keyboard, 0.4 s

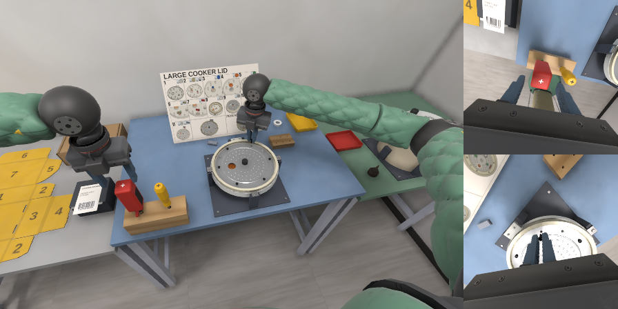R 77 556 583, 0 100 0, 93 0 -37, 8. L -283 438 308, 0 100 0, 97 0 22, 62. Base. Head -10 48. Camera 688, 0 74 67, 100 0 0

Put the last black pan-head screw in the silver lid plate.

R> d1 f7 s1 x8
